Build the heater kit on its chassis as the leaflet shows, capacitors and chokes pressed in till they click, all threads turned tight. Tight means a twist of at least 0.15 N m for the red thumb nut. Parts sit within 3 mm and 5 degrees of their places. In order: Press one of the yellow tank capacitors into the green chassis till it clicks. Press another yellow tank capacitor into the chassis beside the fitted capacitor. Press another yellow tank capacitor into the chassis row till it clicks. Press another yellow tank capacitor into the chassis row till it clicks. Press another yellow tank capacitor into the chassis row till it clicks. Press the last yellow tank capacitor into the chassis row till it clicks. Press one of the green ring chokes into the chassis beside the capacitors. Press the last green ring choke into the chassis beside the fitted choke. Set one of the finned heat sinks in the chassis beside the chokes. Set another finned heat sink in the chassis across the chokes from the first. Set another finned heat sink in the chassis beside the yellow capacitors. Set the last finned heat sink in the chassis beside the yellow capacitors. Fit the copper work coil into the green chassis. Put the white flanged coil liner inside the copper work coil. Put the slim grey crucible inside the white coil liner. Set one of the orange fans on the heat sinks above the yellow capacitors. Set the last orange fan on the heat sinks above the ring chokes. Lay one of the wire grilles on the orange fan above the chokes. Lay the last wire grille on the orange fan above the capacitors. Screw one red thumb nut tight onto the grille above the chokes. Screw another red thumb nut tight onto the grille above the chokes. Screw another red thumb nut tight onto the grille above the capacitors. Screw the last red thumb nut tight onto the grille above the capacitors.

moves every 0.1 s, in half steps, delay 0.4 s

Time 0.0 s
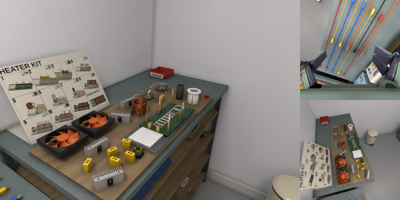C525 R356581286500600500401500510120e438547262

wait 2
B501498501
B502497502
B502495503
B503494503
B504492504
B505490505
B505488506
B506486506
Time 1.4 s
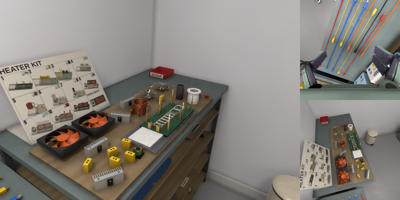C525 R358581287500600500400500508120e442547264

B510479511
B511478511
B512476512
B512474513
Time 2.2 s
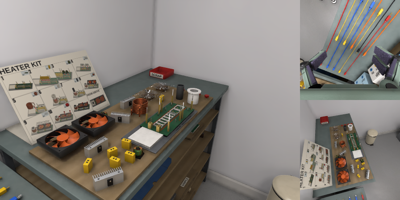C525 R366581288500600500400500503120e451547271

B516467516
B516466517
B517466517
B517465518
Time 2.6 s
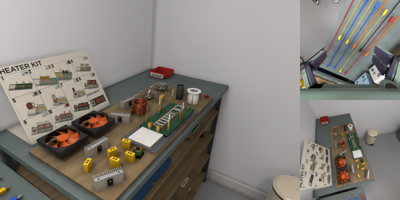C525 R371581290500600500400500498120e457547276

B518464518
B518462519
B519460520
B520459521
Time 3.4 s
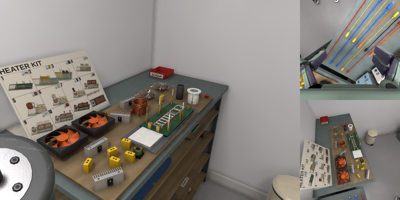C525 R385581294500600500401500488120e472547290

B522456523
B522455523
B522455523
B523453524
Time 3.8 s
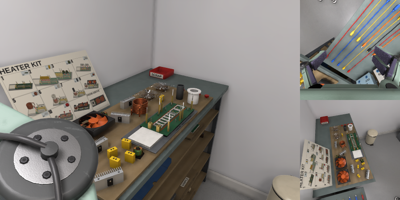C525 R393581297500600500402500482120e480547298

B524453524
B523453524
B523453524
B523452524
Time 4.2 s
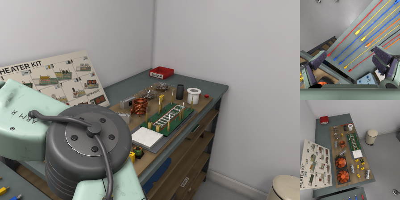C525 R401581301500600500403500476120e487547308

B524452524
B524452525
B524452525
B524451525
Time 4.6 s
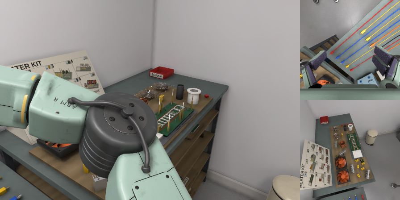C525 R409581306500600500405500469120e495547319

B524451525
B525450525
B525450525
B524451524
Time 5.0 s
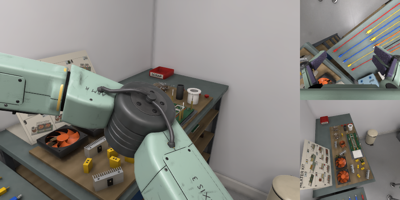C525 R417581311500600500407500462120e502547330

B525450526
B525451526
B525450525
B524451524
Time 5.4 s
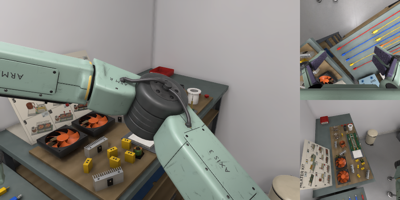C525 R424581318500600500410500456120e508547343

B524451525
B524452525
B523453524
B523454524
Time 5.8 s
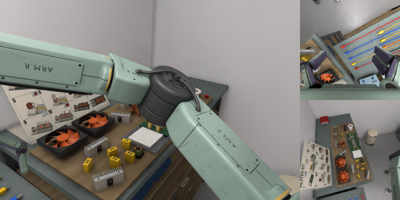C525 R431581325500600500414500449120e513547355

B523454523
B523453524
B522455523
B522455523
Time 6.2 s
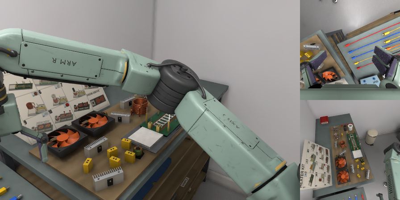C525 R438581331500600500418500443120e517547368

B522455523
B522456522
B521458521
B521458521
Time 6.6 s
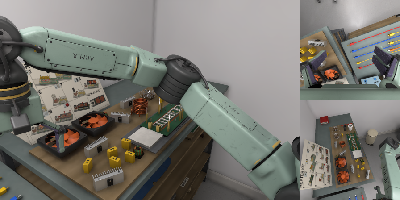C525 R444581338500600500421500438120e520547380

B520460521
B519461520
B518462519
B518462519
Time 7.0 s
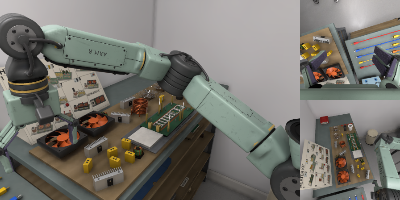C525 R449581345500600500426500433120e522547392

B518463519
B518464519
B517465517
B516466517
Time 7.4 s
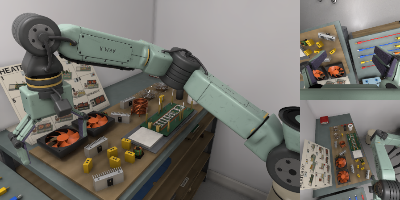C525 R453581352500600500429500429120e524547402

B515468516
B515470516
B514471514
B514472514
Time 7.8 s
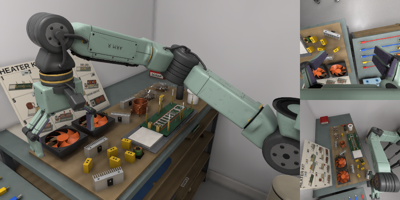C525 R456581358500600500433500426120e524547412

B513474513
B512475513
B511477512
B511478511
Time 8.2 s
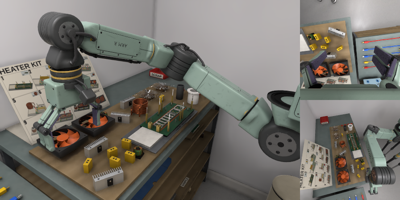C525 R459581364500600500437500423120e525547420

B510480510
B509480510
B508482509
B508484508
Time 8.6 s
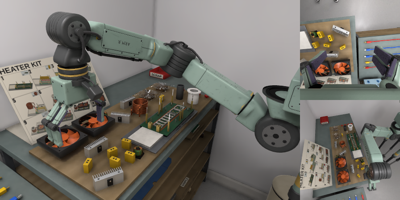C525 R461581368500600500439500420120e524547426

B507486507
B506487507
B505488506
B504491505
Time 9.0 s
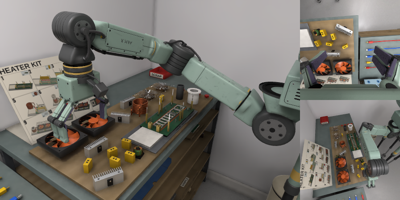C525 R462581371500600500442500419120e524547431

B504493504
B503494503
B502495502
hold
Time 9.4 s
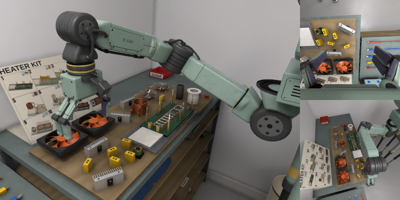C525 R463581374500600500443500418120e524547435

B501499501
hold
hold
hold
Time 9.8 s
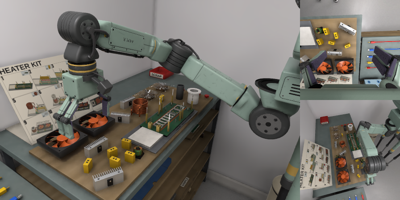C525 R464581375500600500444500417120e524547436

hold
hold
R503502512500504500460
R509510527500508500460
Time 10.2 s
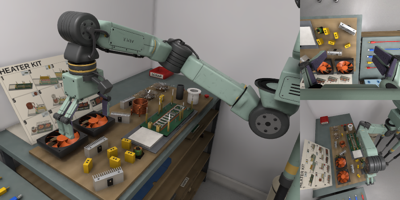C525 R463581375500600500444500417120e524547436

R518532551500516500460
R524558568500522500460
R527580580500526500460
R528592582500526500460
R528588571499522498460
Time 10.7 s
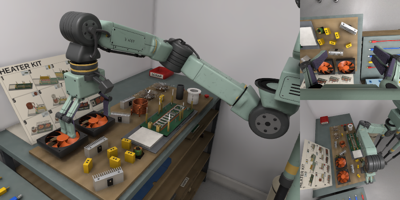C525 R465582378500600500441500419111e526548442

R522576554499518498466
R512558534500512500500
R507540519500506500500
R502522508
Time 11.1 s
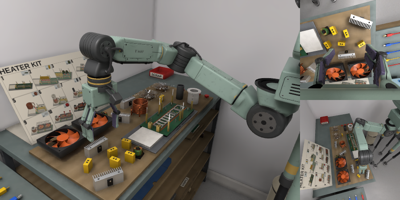C525 R470599394499600500427500431075e534556459

hold
hold
hold
hold
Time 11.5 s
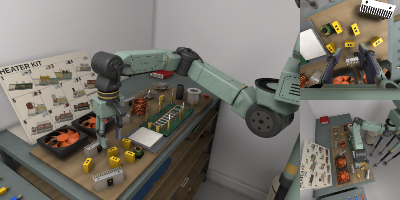C525 R473610401500600500422500437046e537560464

R500512500500498500500
R499524498500496500500
R499534498500496500500
R499538498
R500536500500498500500
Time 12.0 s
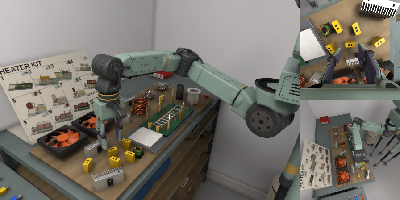C525 R473610401500600500423500437046e537560464

R500528500
R501516502
hold
hold
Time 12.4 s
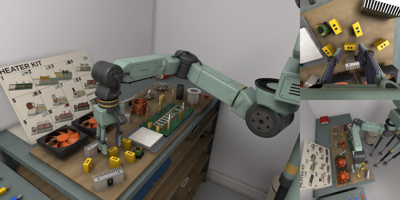C525 R472618400500600500424500435046e536564464

R499500498
R499500498500500500475
hold
hold
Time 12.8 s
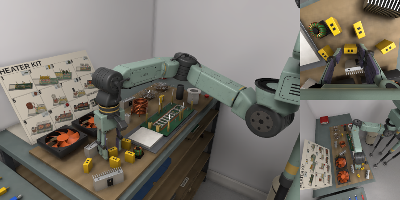C525 R473620401500600500424500435046e536565465

hold
hold
hold
hold
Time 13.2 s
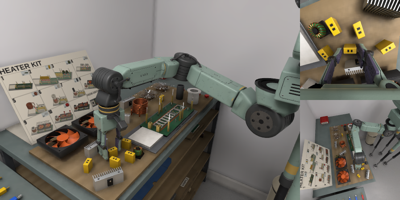C525 R472620401500600500424500435038e536565465

hold
hold
hold
hold
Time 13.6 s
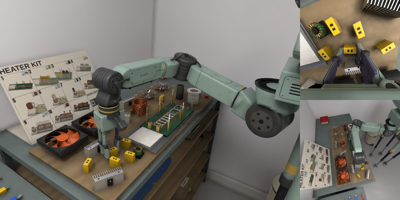C525 R472620401500600500424500435031e536565465

hold
R501482502500502500500
R505460506500504500500
R523442524500520500500
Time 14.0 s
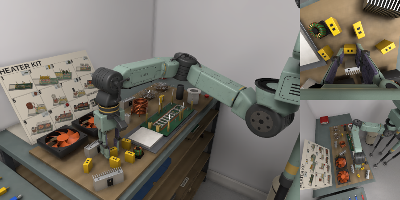C525 R472620401500600500424500435030e536565465

R542434546500536500500
R561440566500552500500
R570452577499558498500
R576464583501564497500
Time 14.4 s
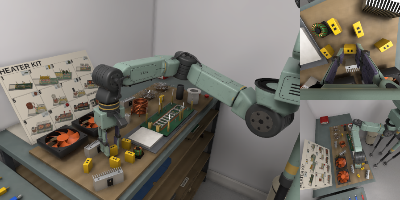C525 R473615401500600500423500436030e538561466

R578470584501566497500
R581480585499568498500
R579488586499568498500
R578502584499566498500
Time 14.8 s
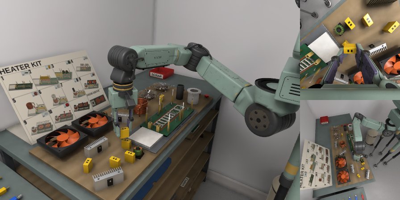C525 R486604415499600500405499468030e556554476

R577512583501564497500
R568528572501556497500
R554542561500546500500
R533546537500530500500
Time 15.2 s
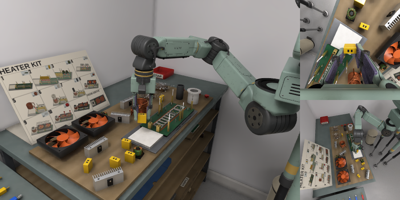C525 R502600432499600500401499515030e579551484

R515540517500514500500
R504522505
R500508500
R500500500500500500500
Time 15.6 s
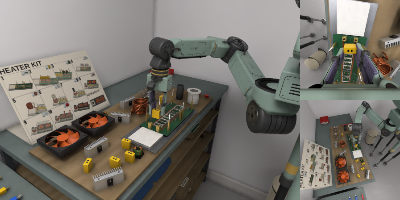C525 R514607446499600500413500550030e596553487

hold
R500502500
R500508500
R499516503
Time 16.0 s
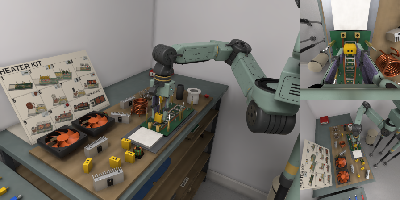C525 R515611447500600500415500553030e596554488

R499520503
R500520500
R502518499
R500514500
hold
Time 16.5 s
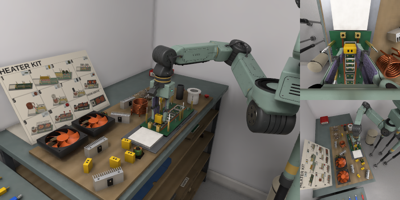C525 R515613448500600500415500553030e596555488

hold
R500510500
R500518500
R500524500
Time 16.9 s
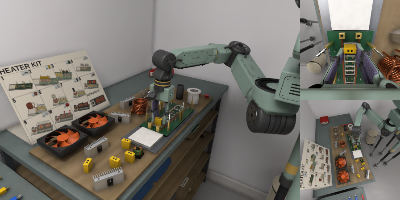C525 R515616448500600500415500553030e596556489

R500532500
hold
hold
R500520500
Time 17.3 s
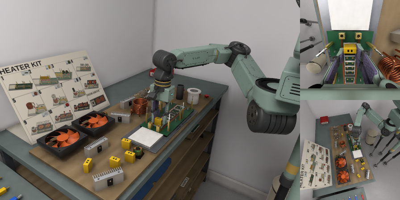C525 R515616448499600500415499553030e596557489

R500510500
R499502498
R499498498
R500496500
hold
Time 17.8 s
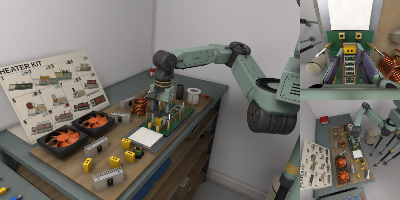C525 R515616448499600500415499553030e596557489

hold
R500496500500500500515
hold
hold
hold
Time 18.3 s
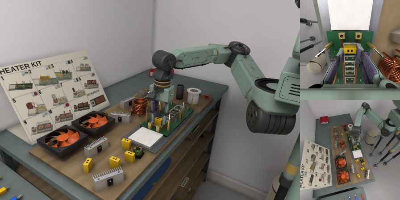C525 R515616448500600500415500553030e596556489

hold
hold
hold
hold
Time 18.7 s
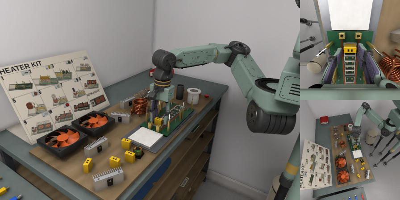C525 R515616448500600500415500553046e596556489

R500484500
R499464498
R496436495
R489422487500498500500
R470426466500494500500e451474486
R447442441500490500500e413492486
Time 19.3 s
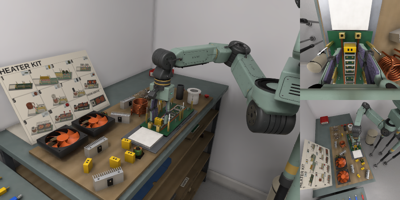C525 R515612448500600500415500553046e596555488

R426470420501486497500e385494478
R416496408501484497500
R415520406500482500500
R419540410499484503500
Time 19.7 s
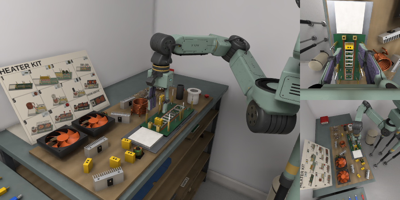C525 R510598441499600500413499550046e588550486

R432554428499486503500
R449562445501490502500
R469556468
R487540486498498501500
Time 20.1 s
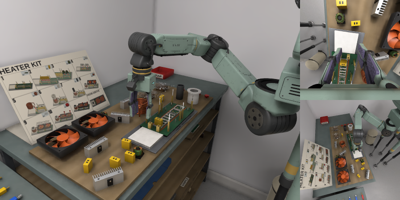C525 R493600422501600500408500540046e563549478

R496522497
hold
R500502500501500502500
hold
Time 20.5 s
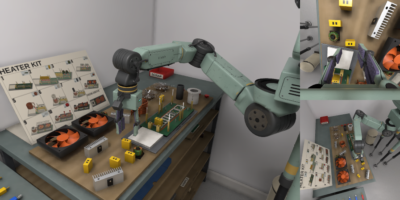C525 R485611415501600500406500535046e553554474

R500504500
R500518500
R503534501
R503542501
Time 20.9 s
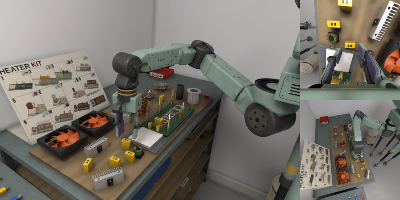C525 R485612414500600500406500535046e553554474

R500538500
R500524500
hold
R500500500
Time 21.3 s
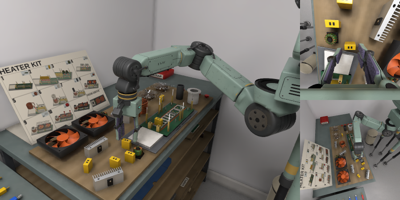C525 R486617415500600500406500535046e553557475

hold
hold
hold
R500500500500502500475
hold
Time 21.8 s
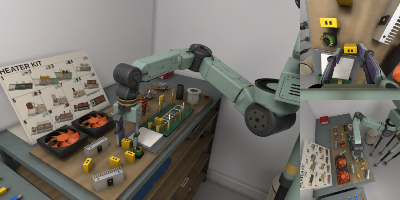C525 R485621414500600500406500535046e552558475

hold
hold
hold
hold
hold
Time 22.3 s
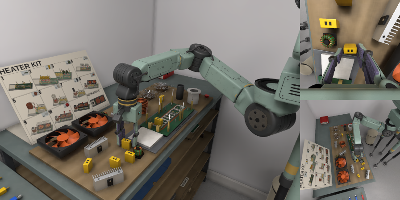C525 R485621414500600500407500536034e552558475

hold
hold
hold
hold
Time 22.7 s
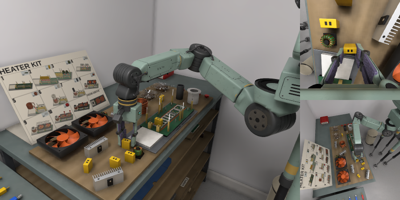C525 R485621414500600500407500536031e552558475

hold
R500484500
R502466504
R517450521500502500500
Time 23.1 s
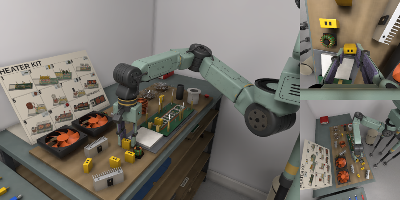C525 R485621414500600500407500536030e552558475

R537448540500506500500
R560446569500510500500
R576448588499514498500
R589454602499516498500
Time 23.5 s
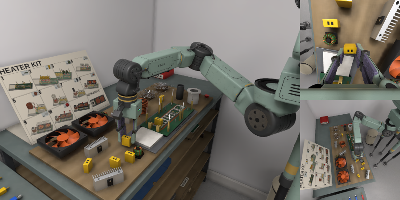C525 R487615416500600500407500536030e554555476

R592466602499516498500
R587482598501514497500
R578496589501514497500
R555520564501510497500
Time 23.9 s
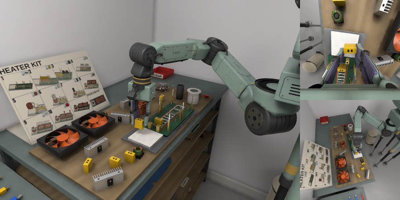C525 R501604432499600500410499544030e576552484

R535538541501506497500
R515546517
R504542505
R500526500
